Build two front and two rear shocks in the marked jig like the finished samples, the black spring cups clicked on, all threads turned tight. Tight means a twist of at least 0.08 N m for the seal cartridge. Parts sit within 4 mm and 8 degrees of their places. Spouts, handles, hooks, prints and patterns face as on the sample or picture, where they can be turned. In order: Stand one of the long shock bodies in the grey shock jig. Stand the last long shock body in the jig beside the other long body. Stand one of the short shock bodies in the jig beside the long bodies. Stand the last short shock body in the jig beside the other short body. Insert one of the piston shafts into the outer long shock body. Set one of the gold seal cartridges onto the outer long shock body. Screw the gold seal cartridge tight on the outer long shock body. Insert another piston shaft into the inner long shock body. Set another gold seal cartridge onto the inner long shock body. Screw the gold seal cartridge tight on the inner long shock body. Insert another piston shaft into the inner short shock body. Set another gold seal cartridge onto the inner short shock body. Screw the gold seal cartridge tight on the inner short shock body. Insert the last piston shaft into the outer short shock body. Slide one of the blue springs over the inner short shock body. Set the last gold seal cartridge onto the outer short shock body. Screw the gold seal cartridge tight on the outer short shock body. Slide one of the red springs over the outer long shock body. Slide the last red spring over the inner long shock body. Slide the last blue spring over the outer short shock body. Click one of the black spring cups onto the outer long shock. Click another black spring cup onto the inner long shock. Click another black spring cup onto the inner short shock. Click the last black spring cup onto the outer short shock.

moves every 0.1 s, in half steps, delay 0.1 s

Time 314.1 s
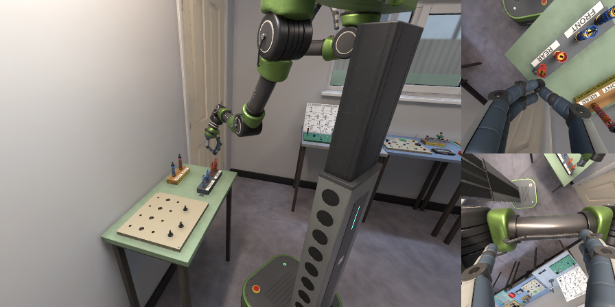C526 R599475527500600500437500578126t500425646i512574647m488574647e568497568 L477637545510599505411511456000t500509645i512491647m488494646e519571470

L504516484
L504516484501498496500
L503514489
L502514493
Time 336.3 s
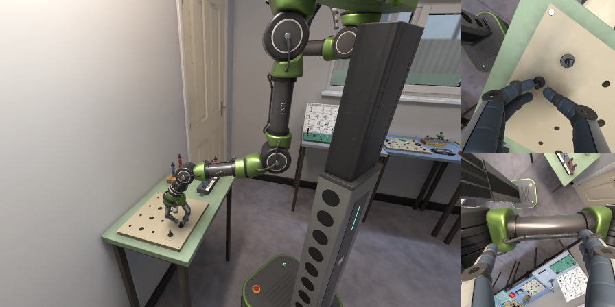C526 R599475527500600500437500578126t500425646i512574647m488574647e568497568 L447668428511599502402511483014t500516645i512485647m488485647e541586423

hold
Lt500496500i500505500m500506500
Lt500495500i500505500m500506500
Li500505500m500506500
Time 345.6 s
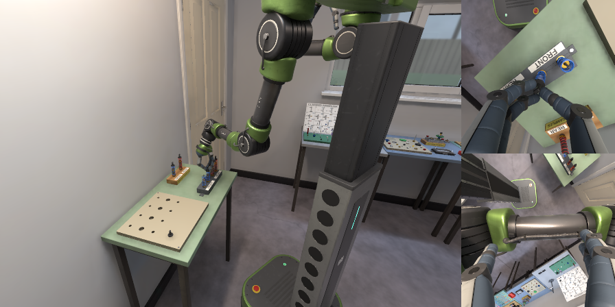C526 R599475527500600500437500578126t500425646i512574647m488574647e568497568 L468650513510599506414512450001t500510645i512488648m488496645e523582446

Lt500506500i500495499m500492501
Lt500503500i500497499m500492501
Lt500502501i500499499m500494501
hold
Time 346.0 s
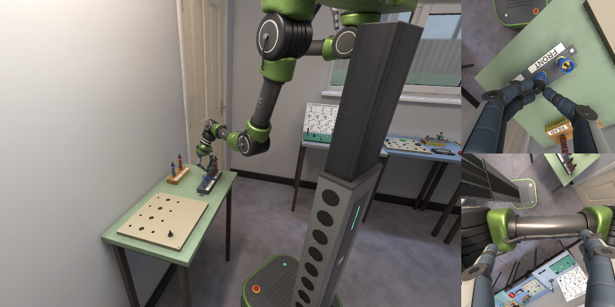C526 R599475527500600500437500578126t500425646i512574647m488574647e568497568 L468650513510599506414512450013t500516645i512484647m488488646e523582445

Lm500498501
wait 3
L499492498
L499480498
L499456498
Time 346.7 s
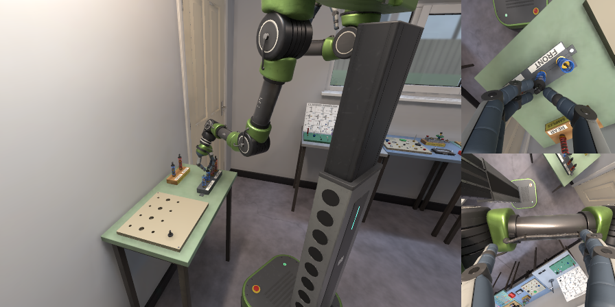C526 R599475527500600500437500578126t500425646i512574647m488574647e568497568 L468649513510599506414512450014t500516646i512484647m488485647e523582445

L501430498
L495426476500496500500
L482446437500492500500
L472476400500486500500
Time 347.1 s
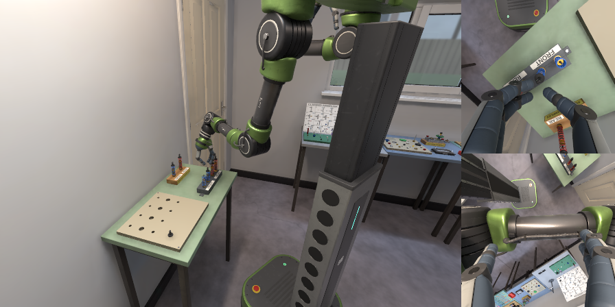C526 R599475527500600500437500578126t500425646i512574647m488574647e568497568 L468639512510599506414512450014t500516646i512484647m488485647e524582444

L466496379500482500500
L462506374500482500500
L462512374500482500500
L463516375498482501500
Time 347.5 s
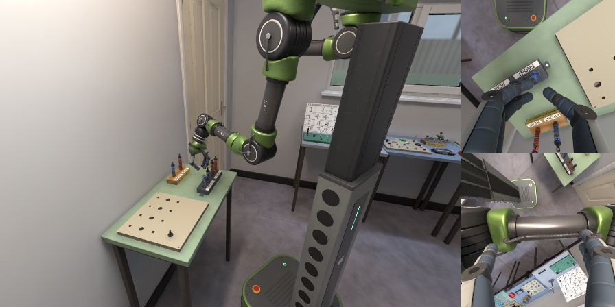C526 R599475527500600500437500578126t500425646i512574647m488574647e568497568 L462637494509599508419512442014t500516646i512484647m488485647e528585434

L465516377498482501500
L463518377498482501500
L463518377498482501500
L465522377498482501500
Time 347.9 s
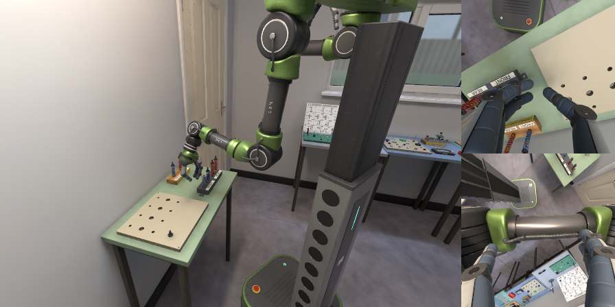C526 R599475527500600500437500578126t500425646i512574647m488574647e568497568 L455641470509599508427512433014t500516646i512484647m488485647e532585427

L466524379499484502500
L466526379499484502500
L464528379498482501500
L464530379498482501500
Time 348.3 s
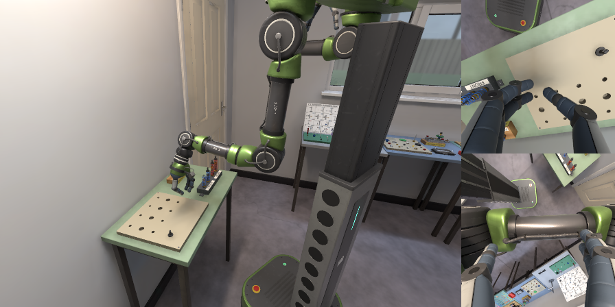C526 R599475527500600500437500578126t500425646i512574647m488574647e568497568 L448645449508599509434512426014t500516646i512484647m488485647e536586424

L464534379498482501500
L467540383498482501500
L466544389499482502500
L473548404499484502500
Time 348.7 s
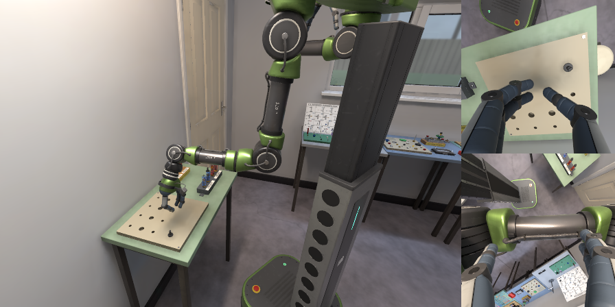C526 R599475527500600500437500578126t500425646i512574647m488574647e568497568 L442652428507599510443512419014t500516646i512484647m488485647e534586424

L478550423499488502500
L485544446498490501500
L491536469
L496522487500496500500
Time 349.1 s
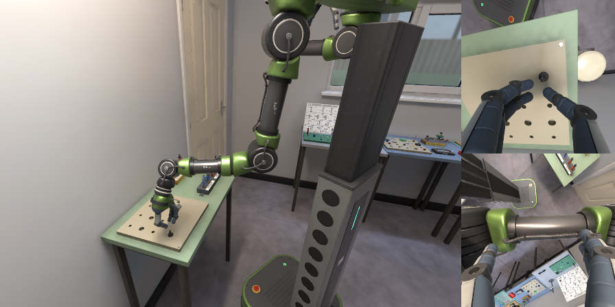C526 R598475527500600500437500578126t500425646i512574647m488574647e568497568 L438659416506599510449512415014t500516646i512484647m488485647e529585423

L501512496
hold
hold
L502498499
hold
